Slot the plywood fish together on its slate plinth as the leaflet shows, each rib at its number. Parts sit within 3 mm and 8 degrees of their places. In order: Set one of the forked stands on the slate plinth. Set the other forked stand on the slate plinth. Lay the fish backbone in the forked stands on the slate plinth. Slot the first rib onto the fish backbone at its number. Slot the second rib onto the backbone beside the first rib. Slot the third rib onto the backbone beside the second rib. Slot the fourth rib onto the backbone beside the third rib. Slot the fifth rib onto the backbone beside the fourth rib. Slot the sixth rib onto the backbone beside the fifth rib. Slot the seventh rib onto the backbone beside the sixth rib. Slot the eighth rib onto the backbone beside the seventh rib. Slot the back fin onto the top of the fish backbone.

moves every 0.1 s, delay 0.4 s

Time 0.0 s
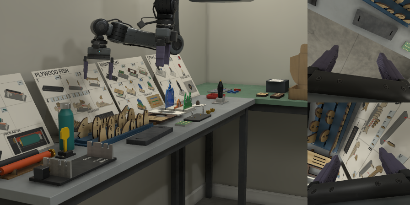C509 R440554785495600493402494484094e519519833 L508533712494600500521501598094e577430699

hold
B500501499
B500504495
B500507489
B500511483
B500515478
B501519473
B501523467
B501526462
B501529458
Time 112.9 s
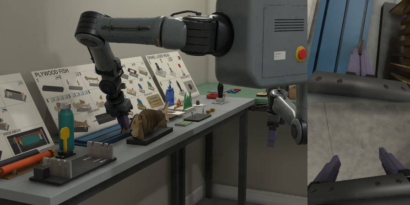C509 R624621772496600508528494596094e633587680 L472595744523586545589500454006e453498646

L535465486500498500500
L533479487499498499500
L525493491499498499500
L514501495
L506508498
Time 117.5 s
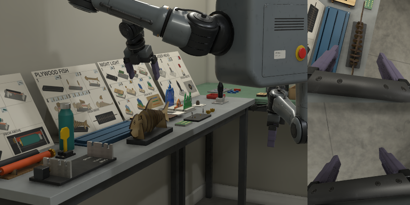C509 R624621772496600508528494596094e633586680 L492545726520587545592499460094e452473625

hold
hold
hold
hold
hold
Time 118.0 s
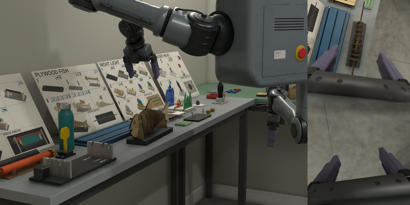C509 R624621772496600508528494596094e633586680 L491544726521587545592499460094e452472625

hold
hold
hold
hold
hold
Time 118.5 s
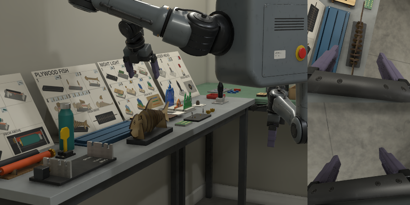C509 R624621772496600508528494596094e633586680 L491544726521587545592499460094e452472625

done
